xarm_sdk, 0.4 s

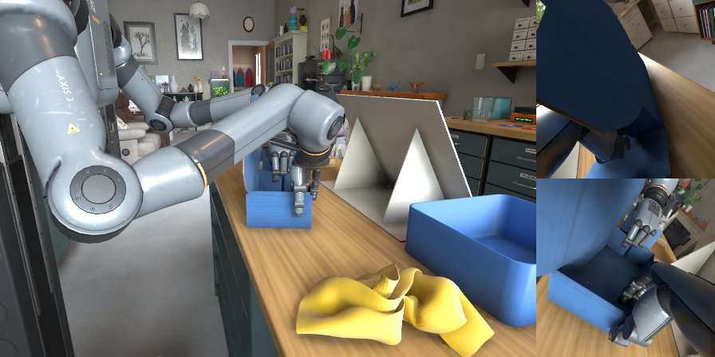R 491 -117 850, -5 5 -100, 36 93 3, 36, tips 16 11 124, 25 62 125, 6 64 123, -17 100 122. L 503 82 841, -1 -9 -100, 6 99 -9, 0, tips 16 -44 106, 25 -58 109, 6 -45 63, -14 -43 56. Base. Camera 250 -753 1096, 25 93 -27, 96 -27 -1
right.set_servo_cartesian([491.0, -116.9, 850.1, 178.3, -3.8, 159.2])
right.set_gripper_position(315)
right.move_thumb(16.4, 10.7, 123.8)
right.move_index(24.8, 61.7, 125.0)
right.move_middle(5.6, 63.9, 122.6)
right.move_ring(-17.3, 99.5, 122.4)
left.set_servo_cartesian([502.9, 82.2, 840.5, -174.8, -0.3, 176.3])
left.set_gripper_position(0)
left.move_thumb(16.1, -44.3, 105.5)
left.move_index(24.9, -57.7, 108.8)
left.move_middle(5.6, -44.8, 63.0)
left.move_ring(-13.6, -43.0, 56.2)
base.move(0.0, 0.0, 0.0)

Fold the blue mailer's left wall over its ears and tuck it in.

right.set_servo_cartesian([490.0, -119.3, 842.9, 178.6, -2.9, 159.2])
right.set_gripper_position(337)
right.move_thumb(16.0, 7.7, 124.0)
right.move_index(24.8, 61.6, 123.9)
right.move_middle(5.6, 64.3, 122.1)
right.move_ring(-17.5, 99.0, 119.0)
left.set_servo_cartesian([502.8, 81.8, 838.0, -174.9, -0.4, 176.3])
left.move_thumb(24.0, -64.0, 90.2)
left.move_index(23.9, -38.5, 95.3)
left.move_middle(5.6, -44.8, 62.9)
left.move_ring(-13.4, -42.5, 56.7)
